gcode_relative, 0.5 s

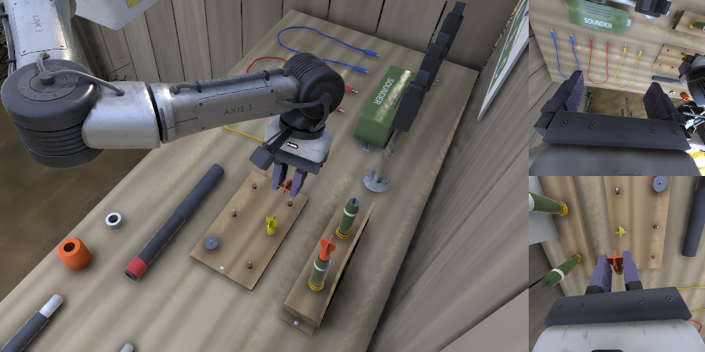R 564 -283 128, 3 -31 -95, -100 -7 -1, 21. L 583 14 367, 0 0 -100, 0 -100 0, 94. Base. Camera 718 -657 676, -28 53 -80, 87 50 2

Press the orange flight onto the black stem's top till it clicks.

T1 G91 G1 X41.6 Y2.0 Z37.2 A-19.6 B-1.6 C32.6 S11.0
